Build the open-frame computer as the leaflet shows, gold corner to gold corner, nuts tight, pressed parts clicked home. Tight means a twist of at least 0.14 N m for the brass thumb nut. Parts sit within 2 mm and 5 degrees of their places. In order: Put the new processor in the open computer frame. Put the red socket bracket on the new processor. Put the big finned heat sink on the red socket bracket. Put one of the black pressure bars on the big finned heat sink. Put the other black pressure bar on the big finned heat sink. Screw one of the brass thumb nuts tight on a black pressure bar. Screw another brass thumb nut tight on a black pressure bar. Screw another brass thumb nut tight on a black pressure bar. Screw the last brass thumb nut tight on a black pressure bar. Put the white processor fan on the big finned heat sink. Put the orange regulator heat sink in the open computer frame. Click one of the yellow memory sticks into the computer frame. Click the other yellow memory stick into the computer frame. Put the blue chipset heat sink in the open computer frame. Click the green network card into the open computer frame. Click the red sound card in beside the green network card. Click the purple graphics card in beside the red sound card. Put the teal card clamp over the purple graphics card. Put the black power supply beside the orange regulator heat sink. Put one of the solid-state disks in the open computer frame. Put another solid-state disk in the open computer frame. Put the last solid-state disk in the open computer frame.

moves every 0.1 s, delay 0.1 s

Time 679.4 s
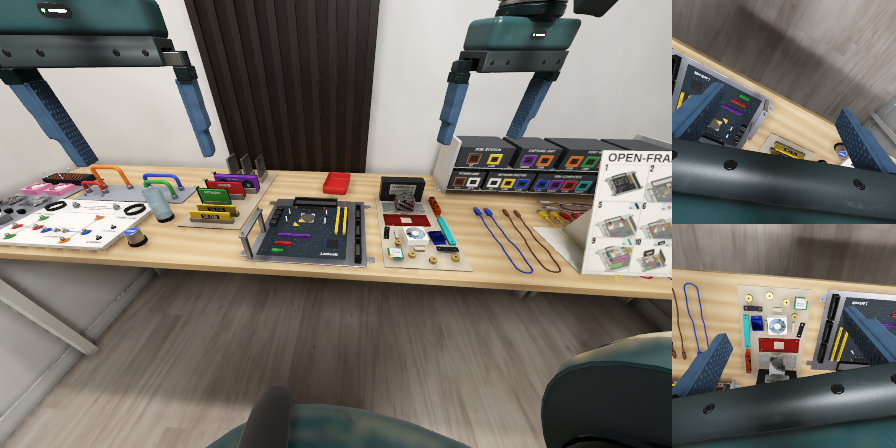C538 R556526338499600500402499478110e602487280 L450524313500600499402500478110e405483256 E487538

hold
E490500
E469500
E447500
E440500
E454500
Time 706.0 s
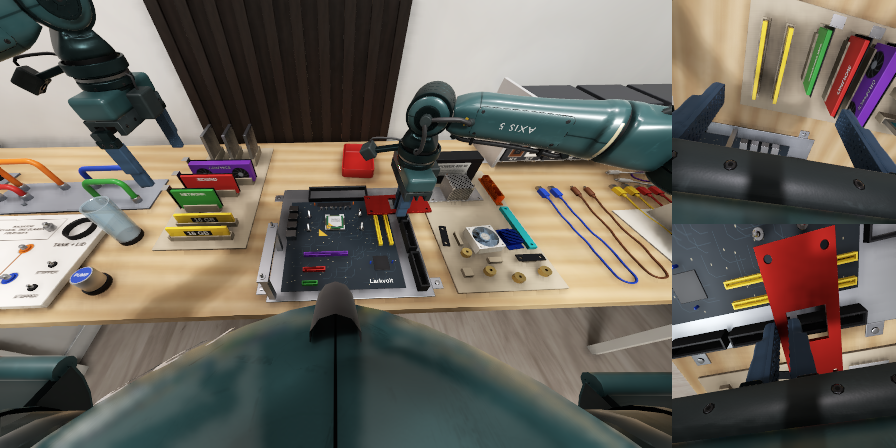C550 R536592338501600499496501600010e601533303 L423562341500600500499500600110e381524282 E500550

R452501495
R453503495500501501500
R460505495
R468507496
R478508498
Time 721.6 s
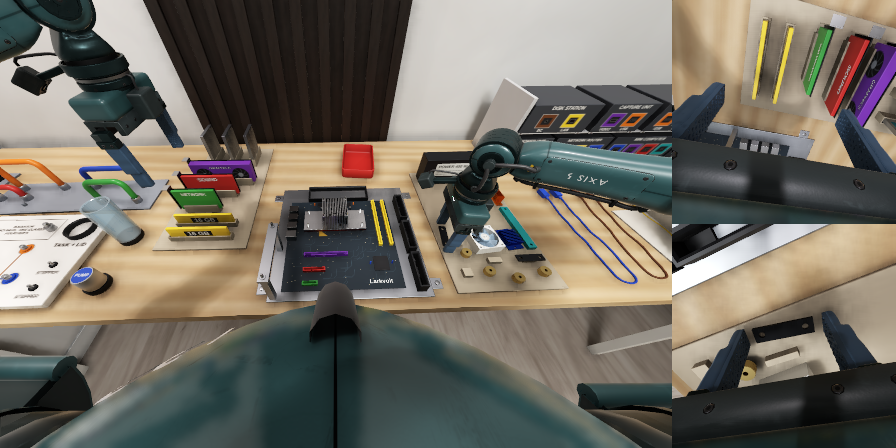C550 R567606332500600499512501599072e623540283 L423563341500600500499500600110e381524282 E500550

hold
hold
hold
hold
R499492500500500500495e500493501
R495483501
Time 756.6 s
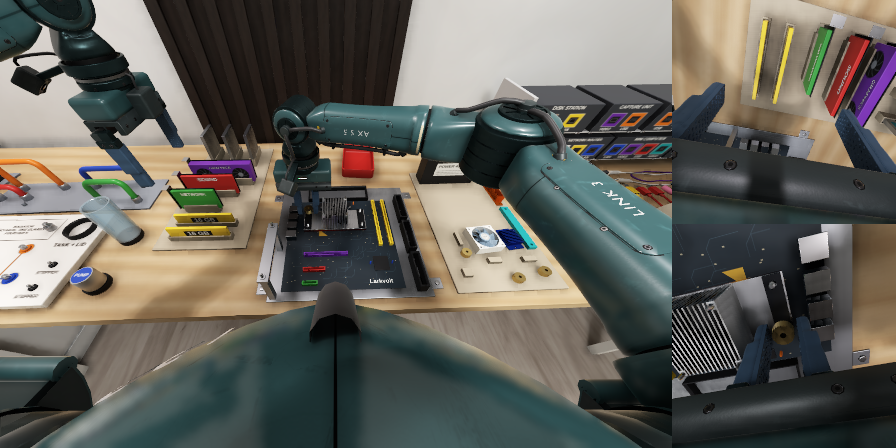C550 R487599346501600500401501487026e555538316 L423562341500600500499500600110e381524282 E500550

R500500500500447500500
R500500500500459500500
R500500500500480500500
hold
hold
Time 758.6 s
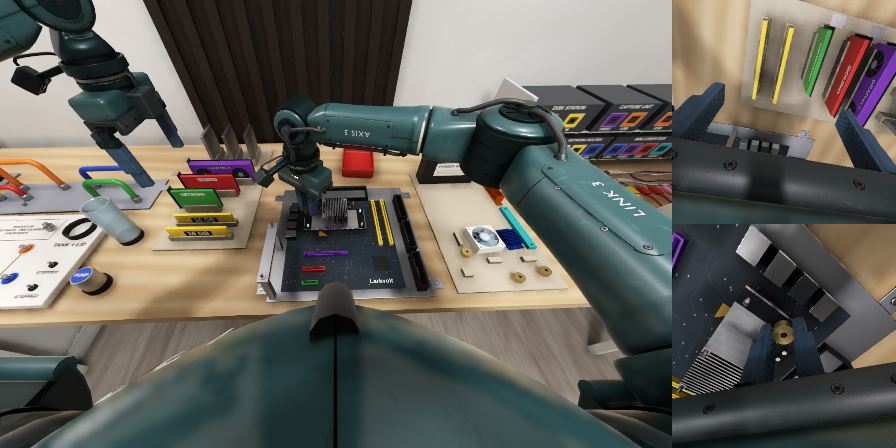C550 R487599346501600500426501568018e555538316 L423562341500600500499500600110e381524282 E500550

R499500500500553500500
R499500500500553500500
R499500500500553500500
R499500501500553500500e499496500
R499500501500553500500
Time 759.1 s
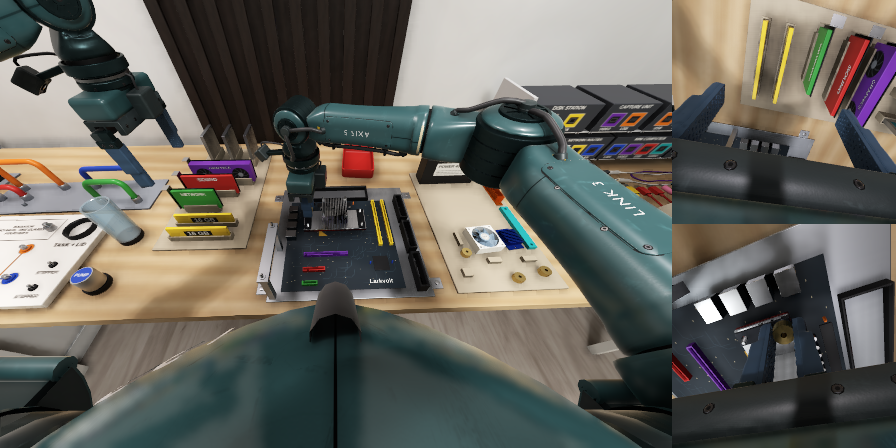C550 R487599346501600500519500598018e555538316 L423562341500600500499500600110e381524282 E500550

R499500501500553500500
R499500501500553500500
R499500501501553500500
R499500501501553500500
R499499501500554500500
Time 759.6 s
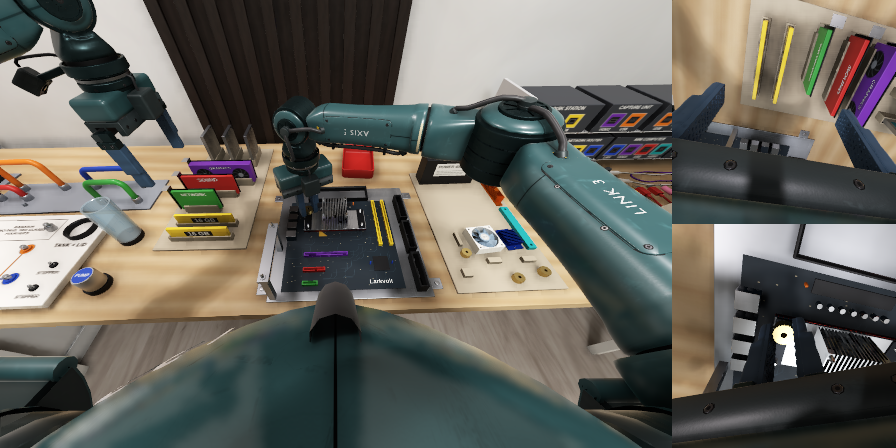C550 R487600346501600499593499536018e555537316 L423563341500600500499500600110e381525282 E500550

R500499501500554500500
R500499501501553500500
R500499501501553500500
R500499501500553500500
R500499501500554500500
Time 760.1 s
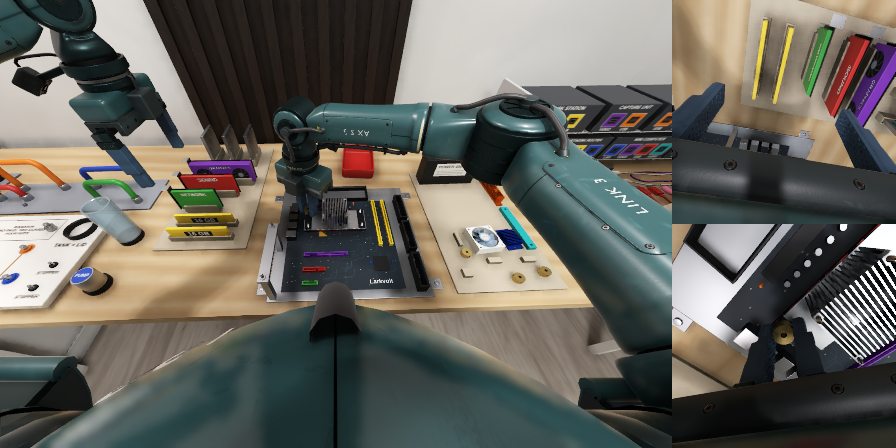C550 R487600346501600500580499440018e555537316 L423563341500600500499500600110e381525282 E500550

R500499501500553500500
R500499501500553500500
R500499501500541499500
R500499501500519499500
R500499500500505500500
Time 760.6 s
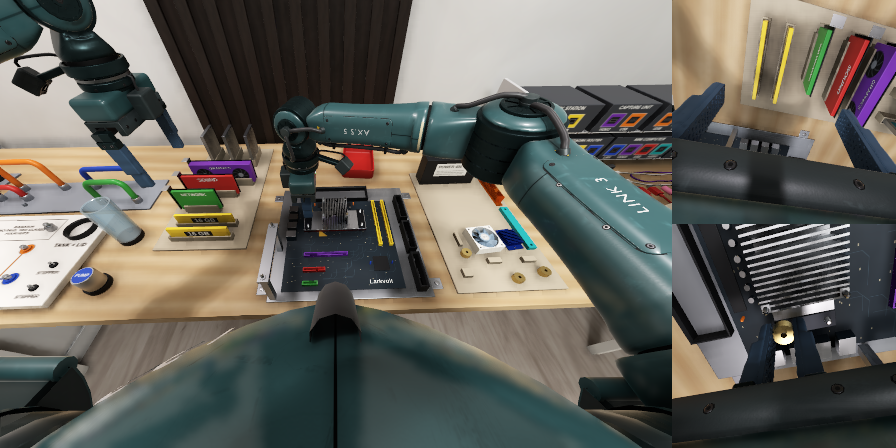C550 R487600346501600500499500400018e555536316 L423563341500600500499500600110e381525282 E500550

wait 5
R500498500
hold
hold
R500498500500500500510
R500498500500500500507
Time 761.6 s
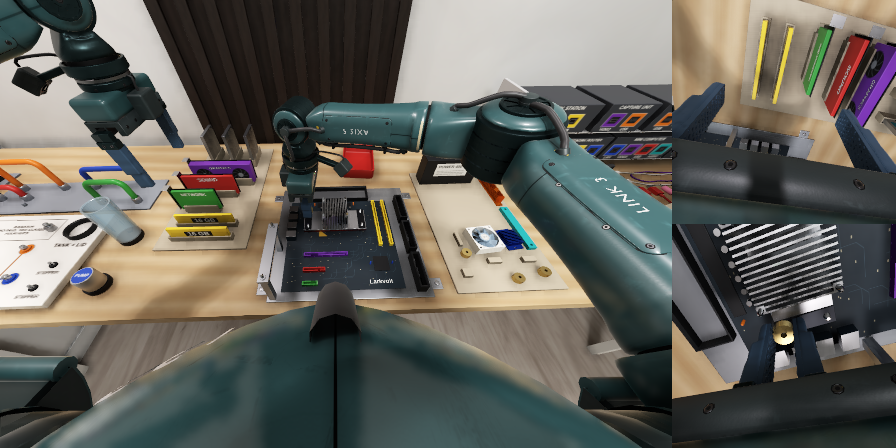C550 R487600346501600499494499400019e555536316 L423563341500600500499500600110e381525282 E500550

hold
hold
R500501500500488500500
R500501500500467500500
R500500500500452500500
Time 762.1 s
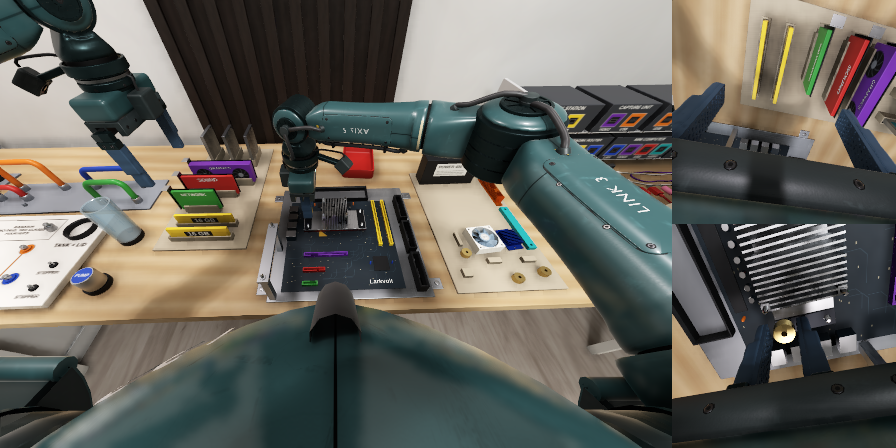C550 R487599346501600499509499400025e555536316 L423563341500600500499500600110e381525282 E500550

R500500500500447500500
R500500500500447500500
R500500500500447500500
R500500500500447500500
R500500500500447500500
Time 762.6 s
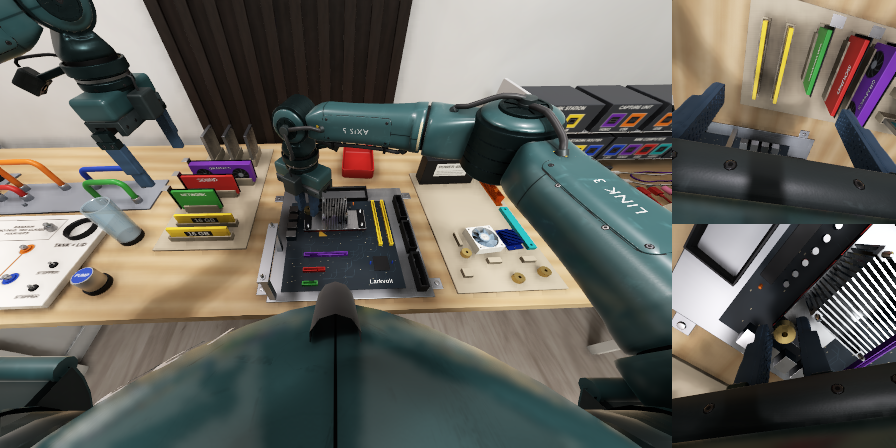C550 R487599346501600500588499453025e555537316 L423563341500600500499500600110e381525282 E500550

R500500500500447501500
R500500500500447501500
R500500500500447500500
R500500500500446500500
R500500500500446500500
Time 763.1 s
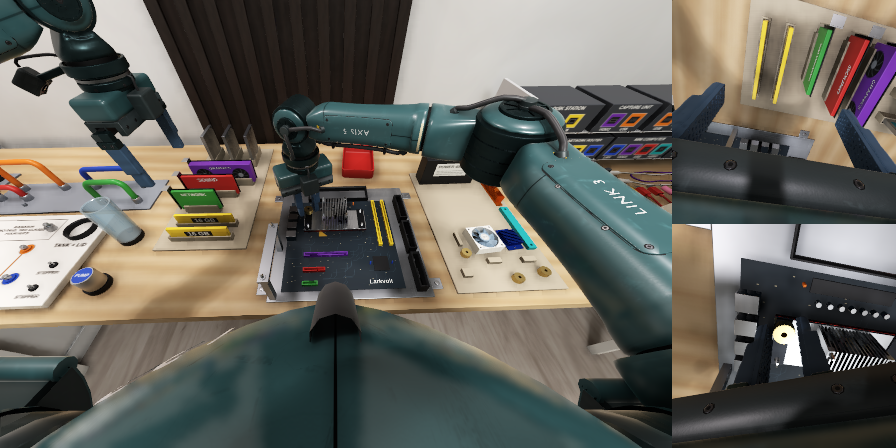C550 R487599346501600500586499550025e555538316 L423563341500600500499500600110e381525282 E500550

R501500500500447500500
R500500500500447500500
R500500500500447500500
R500500500500447500500
R500500500500447500500
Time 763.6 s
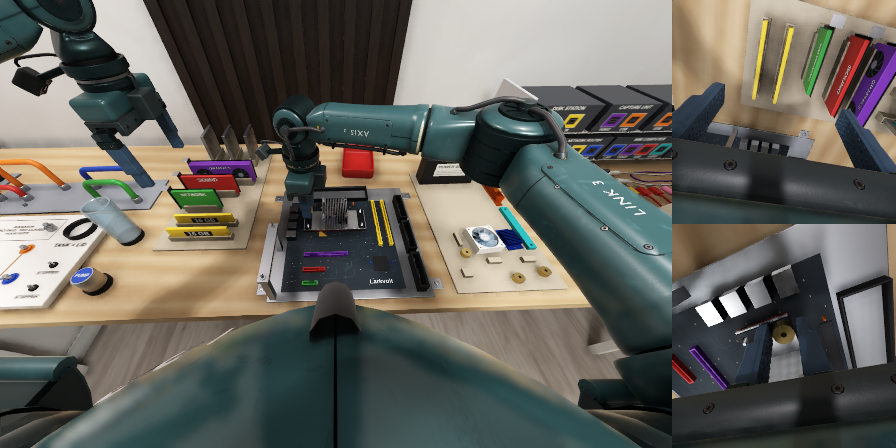C550 R487599346501600500502500600025e555538316 L423563341500600500499500600110e381525282 E500550

R500500500500447500500
R500500500500447500500
R500500500500447500500
R500500500500447500500
R500500500500446500500
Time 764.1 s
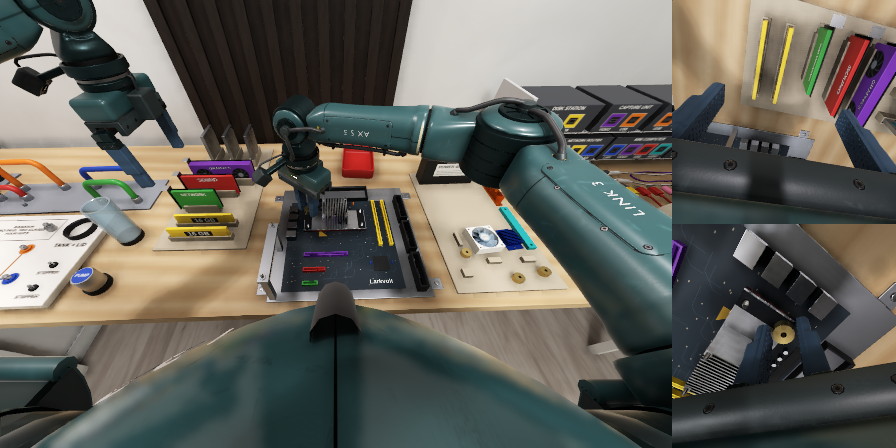C550 R487599346501600500416501555025e555538316 L423563341500600500499500600110e381525282 E500550

R500500500500446500500
R500500500500447500500
R500500500500447500500
R500500500500447500500
R501500501500447500500
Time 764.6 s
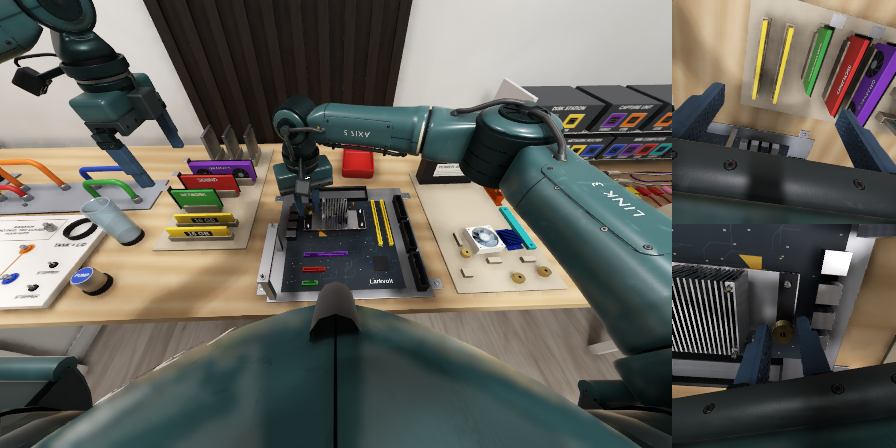C550 R487599346501600500410500457025e555539316 L423563341500600500499500600110e381525282 E500550

R501500501500459500500
R500500500500481500500
hold
hold
R500500500500500499487
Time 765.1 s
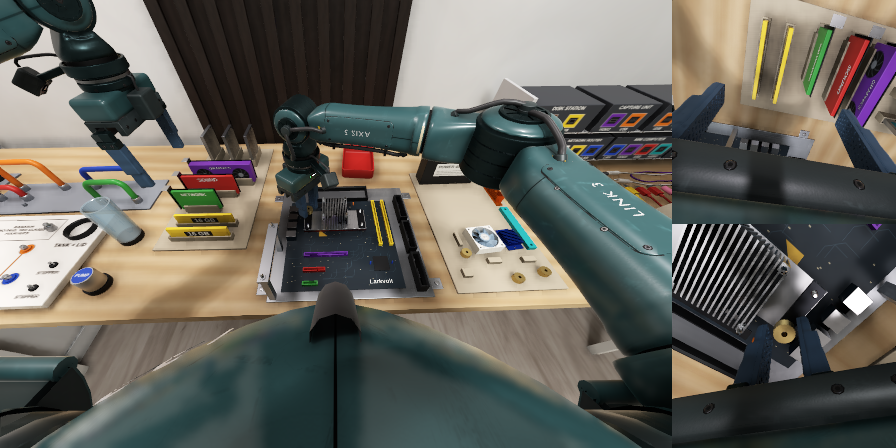C550 R487599346500600500439500421025e555539316 L423563341500600500499500600110e381525282 E500550

hold
R500500500500500500500
hold
R500500500500512500500
R500500500500534500500
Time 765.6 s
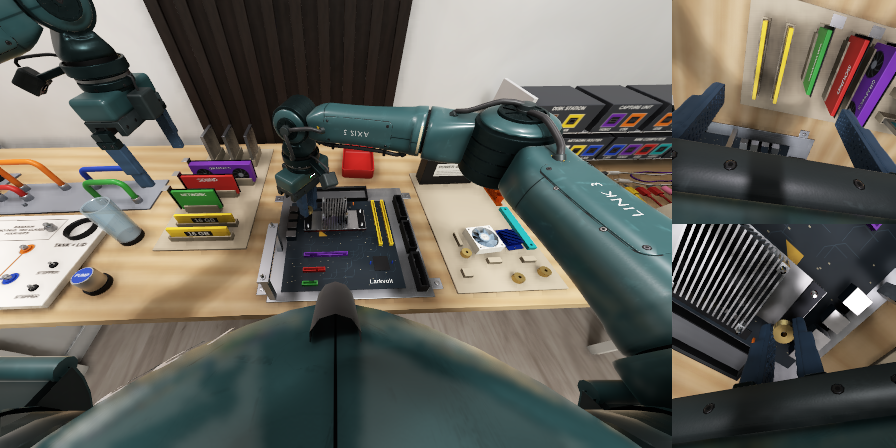C550 R487599346501600500437500422018e555539316 L423563341500600500499500600110e381525282 E500550

R500500500500548500500
R500500500500553500500
R500500500500553500500
R500500500500553500500
R500500500500554500500
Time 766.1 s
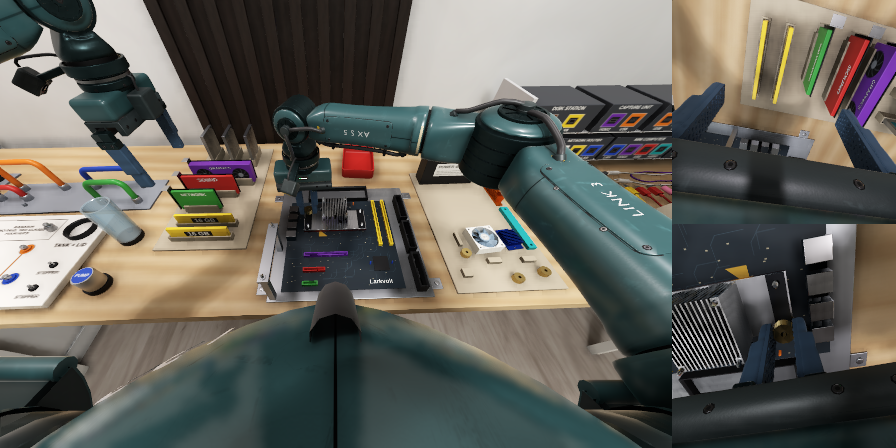C550 R487599346501600499400501503018e555539316 L423563341500600500499500600110e381525282 E500550

R500500500500553500500
R500500500500553500500
R500500500500553500500
R500500500500553500500
R500500500500553500500
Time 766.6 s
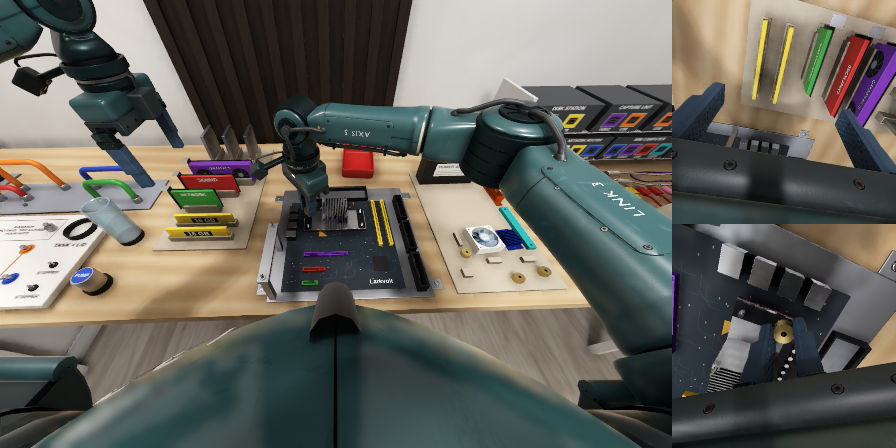C550 R487599346501600500450501586018e555539316 L423563341500600500499500600110e381525282 E500550

R500500500500553500500
R500500500500553500500
R499500500500553500500e499496500
R499500500500553500500
R500500500500554500500
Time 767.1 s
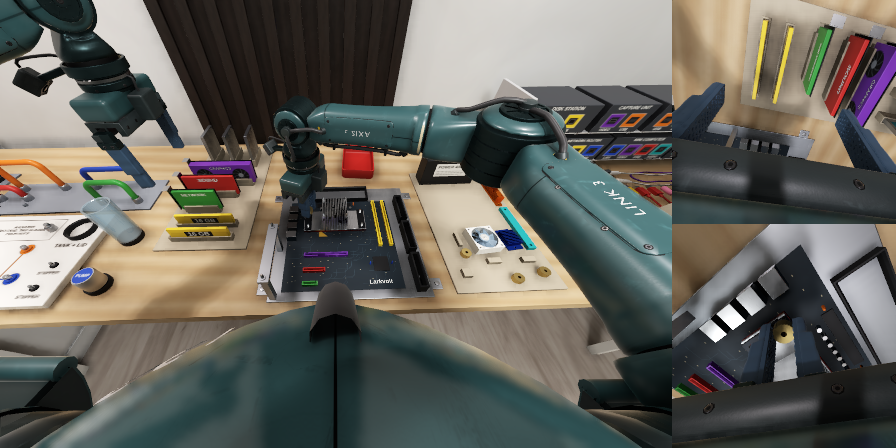C550 R487600346501600500547500588018e555538316 L423563341500600500499500600110e381525282 E500550

R500500500500554500500
R500500500500553500500
R500500501500553500500
R500500501500553500500
R500500501500553500500
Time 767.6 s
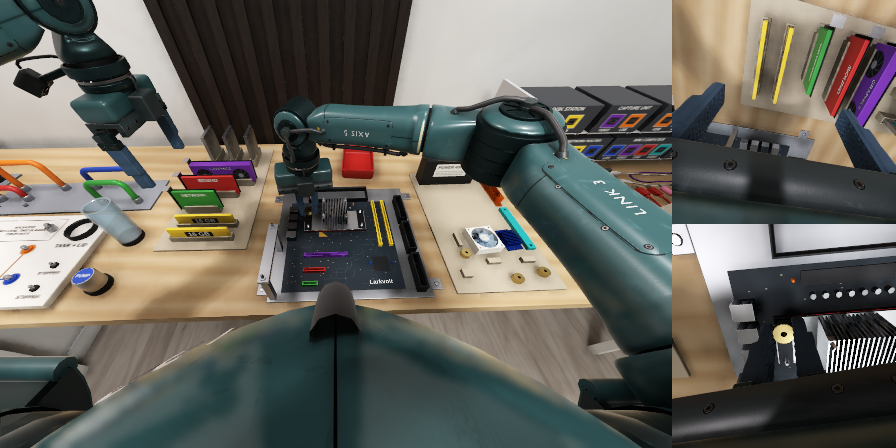C550 R487600346501600500600499507018e555538316 L423563341500600500499500600110e381525282 E500550

R500500501500553500500
R500500500500554500500
R500500500500554500500
R500500500500553500500e499495500 Le500500499
R500500500500553500500
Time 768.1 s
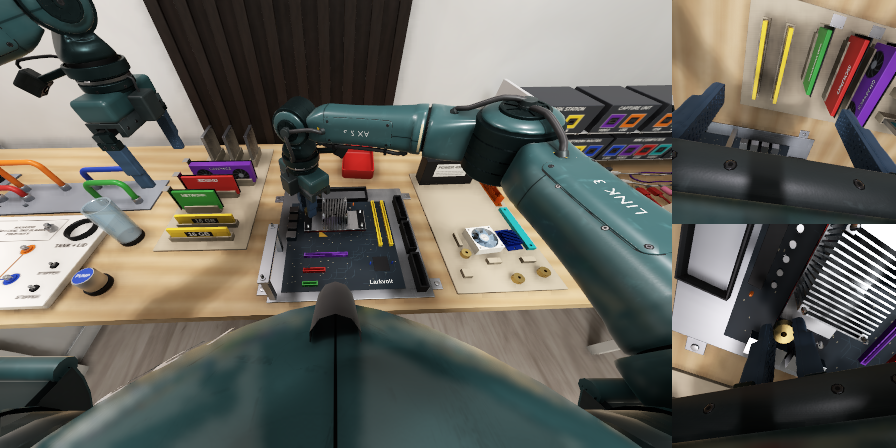C550 R487600346501600500558499418018e555537316 L423563341500600500499500600110e381525282 E500550

R500500500500553500500
R500500500500541500500
R500500500500520500500
hold
hold
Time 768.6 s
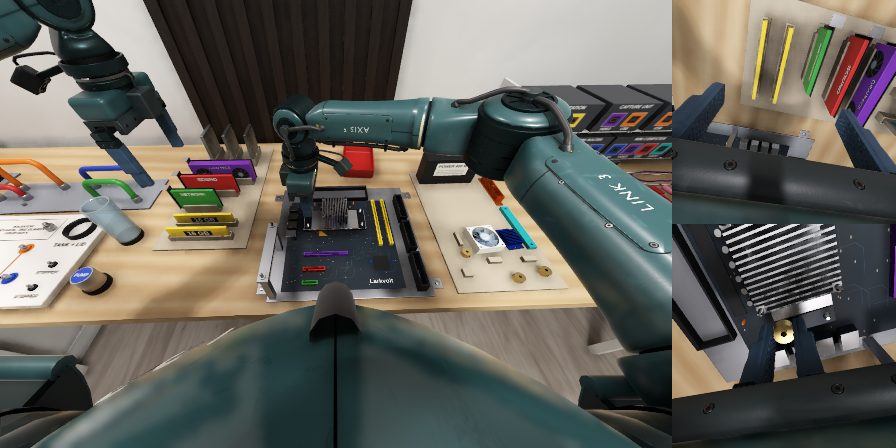C550 R487599346501600500493500400018e555535316 L423562341500600500499500600110e381524281 E500550

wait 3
R500501500
hold
hold
R500501500500500500510
R500501500500500500507
hold
hold
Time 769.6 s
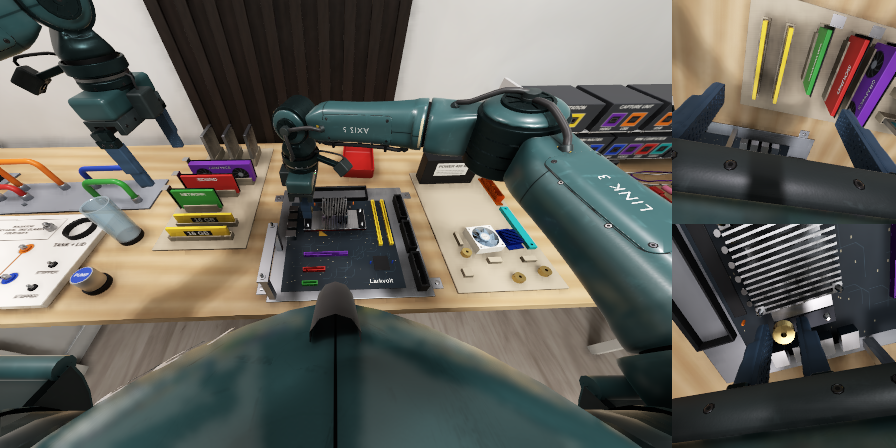C550 R487599346501600500494500400025e555535316 L423562341500600500499500600110e381524281 E500550

R500499500500488500500
R500500500500466500500
R500500500500451500500
R500500500500447500500
R500500500500447500500
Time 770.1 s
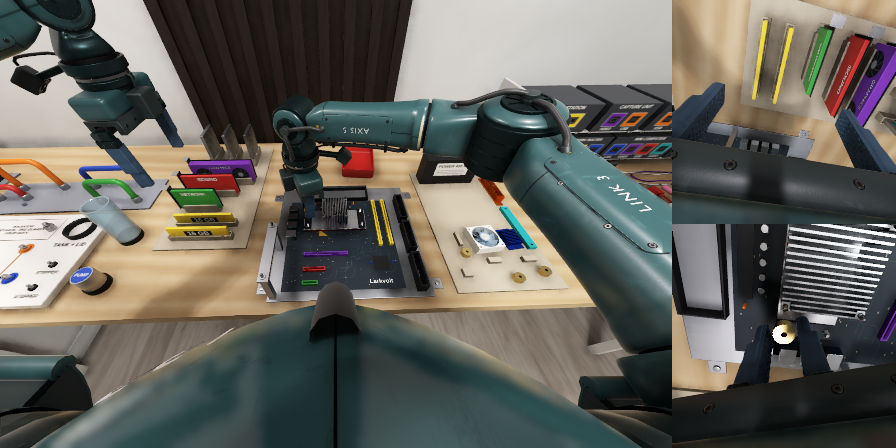C550 R487599346501600500546499411025e555536316 L423562341500600500499500600110e381524281 E500550

R500500500500447500500
R500500500500447500500
R500500500500447500500
R500499500500447500500
R500499500500447500500
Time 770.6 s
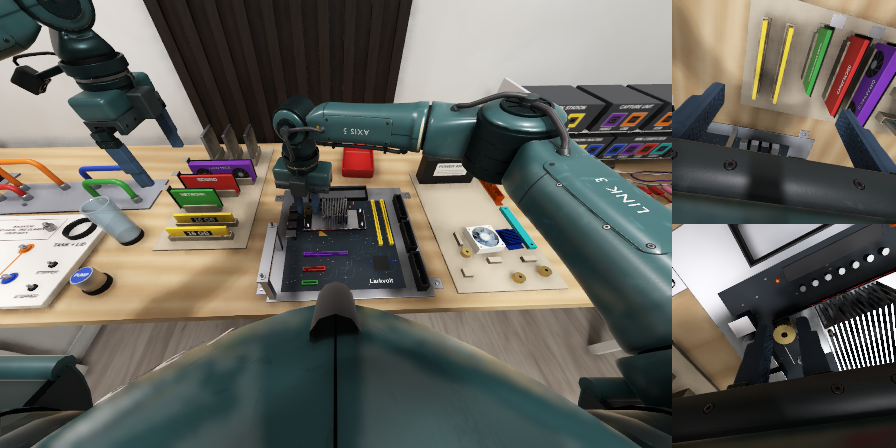C550 R487599346501600500600499492025e555537316 L423562341500600500499500600110e381524281 E500550

R500500500500446500500
R500501501500447500500
R500500501500447500500
R500500500500447500500
R500500499500447500500
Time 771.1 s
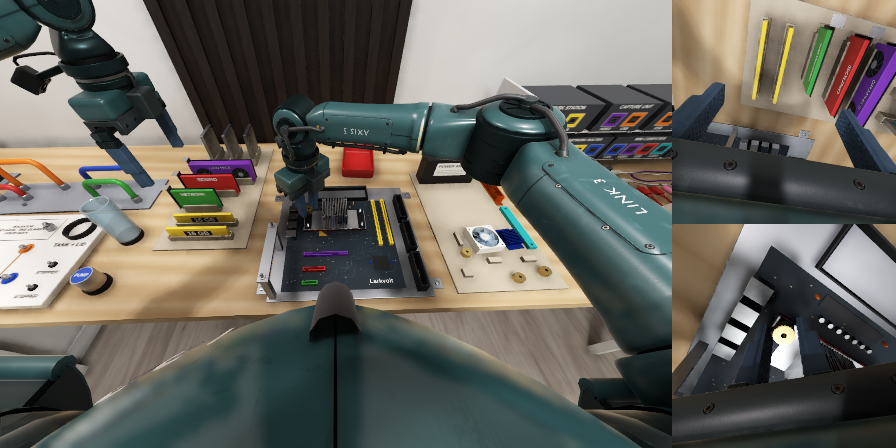C550 R487599346501600500559500581025e555537316 L423562341500600500499500600110e381524281 E500550

R500500500500447500500
R500500500500447500500
R500500500500447500500
R500500500500447500500
R500500500500446500500
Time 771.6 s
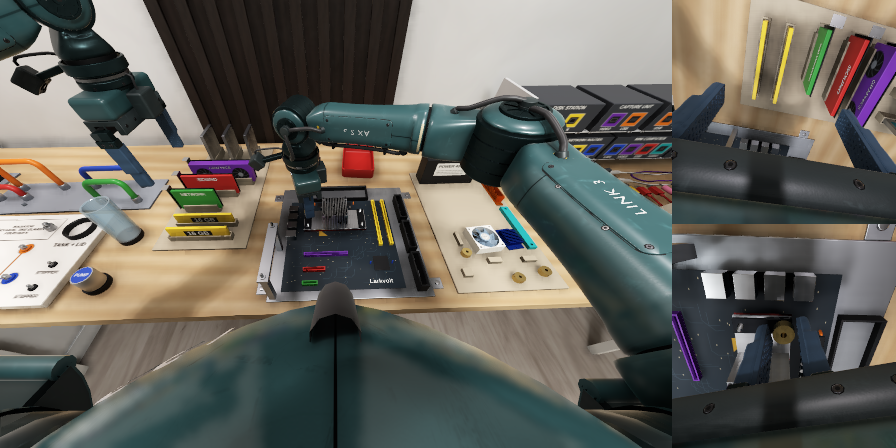C550 R487599346501600500462500593025e555538316 L423562341500600500499500600110e381524281 E500550

R500500500499447500500
R500500500500447500500
R500500500500446500500
R500500500500447500500
R500500500500447500500
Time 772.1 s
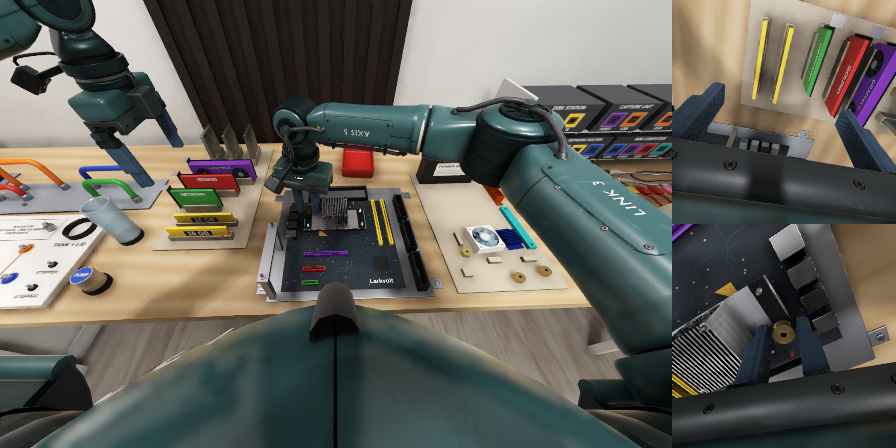C550 R487599346501600500401501516025e555538316 L423562341500600500499500600110e381524281 E500550

R500500500500447500500
R500500500500447500500
R500500500500447500500
R500500500500459500500
R500500500500481500500
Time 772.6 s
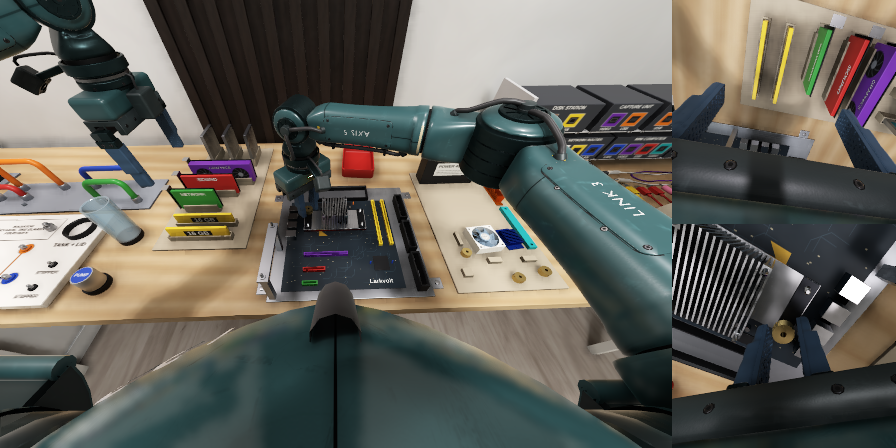C550 R487599346501600500432500426025e555538316 L423562341500600500499500600110e381524281 E500550

R500500500500495500500
hold
R500500500500500500487
hold
hold
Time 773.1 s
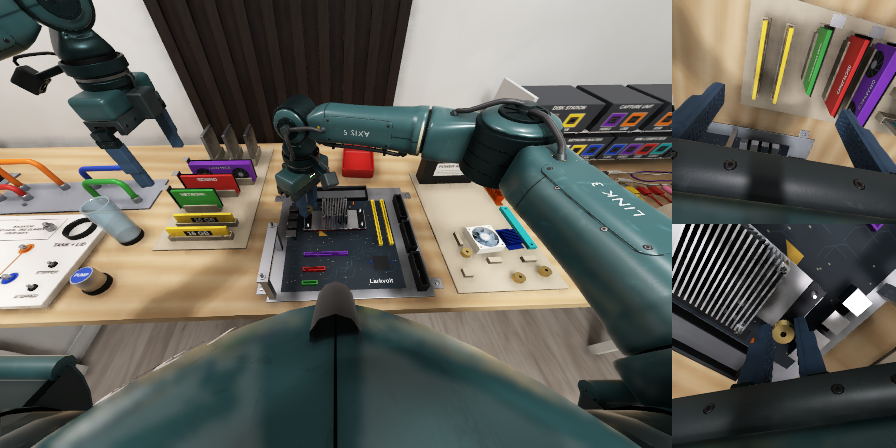C550 R487599346501600500440500420019e555539316 L423562341500600500499500600110e381524281 E500550

R500500500
R500500500500512500500
R500500500500532500500
R500500500500545500500
R500500500500549500500
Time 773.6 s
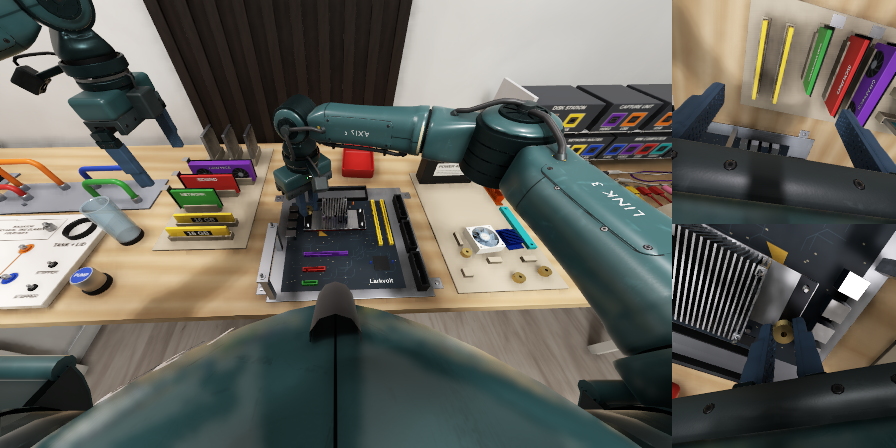C550 R487599346501600500418500443018e555539316 L423562341500600500499500600110e381524281 E500550

R500500500500550499500
R500500500500550499500
R500500500500550500500
R500500500500550500500
R500500500500550500500
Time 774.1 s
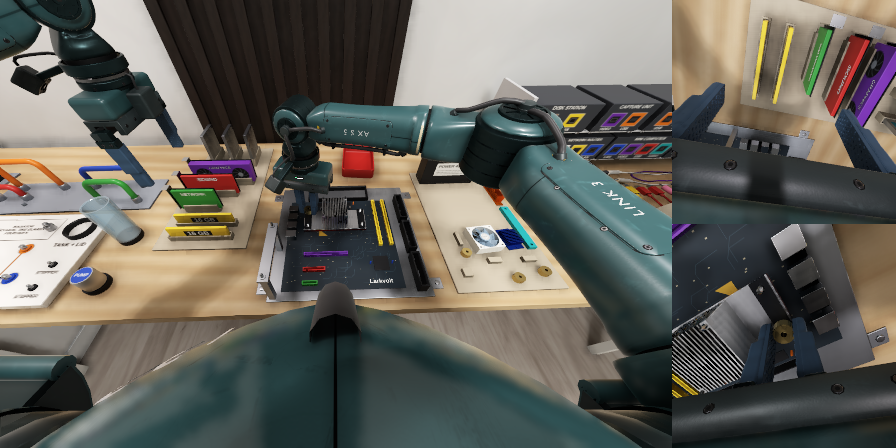C550 R487599346501600500406501534018e555538316 L423562341500600500499500600110e381524281 E500550

R500500500500550500500
R500500500500550500500
R500500500500550500500
R499500500500550500500
R499500500500550500500
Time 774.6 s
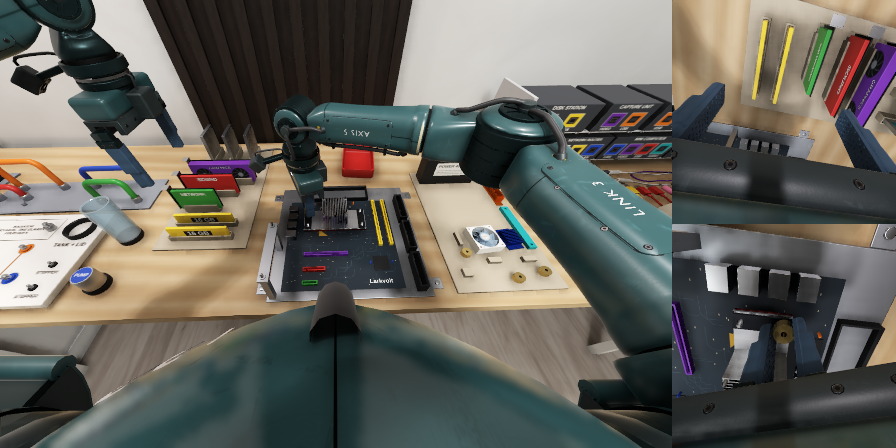C550 R487599346501600499473501596018e555538316 L423562341500600500499500600110e381524281 E500550

R499500500500550500500
R500500500500551500500
R500500500500551500500
R500500500500550500500e499496501
R500500500500550500500
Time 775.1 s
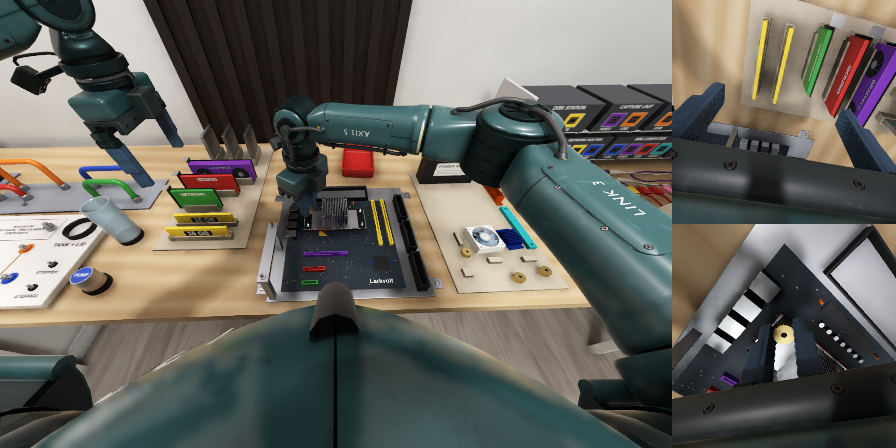C550 R487599346501600500562500578019e555538316 L423562341500600500499500600110e381524281 E500550

R500500500500551500500
R500500500500539500500
R500500500500519500500
hold
hold
